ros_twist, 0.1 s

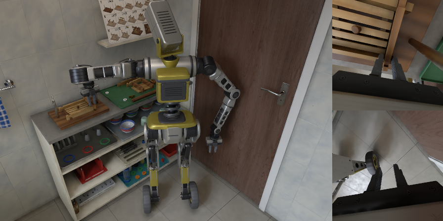R 80 -331 466, 0 0 -100, 0 -100 0, 30. L 157 495 893, 0 0 -100, 56 -83 0, 22. Base. Camera -1273 161 1743, 83 -9 -55, -11 -99 0

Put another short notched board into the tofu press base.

right_twist: {linear: {x: 0.000, y: 0.000, z: 0.000}, angular: {x: 0.00, y: 0.00, z: 0.00}}
right_gripper: {position: 0.030}
left_twist: {linear: {x: 0.000, y: -0.004, z: 0.049}, angular: {x: 0.00, y: 0.00, z: 0.00}}
left_gripper: {position: 0.022}
cmd_vel: {linear: {x: 0.000, y: 0.000}, angular: {z: 0.00}}
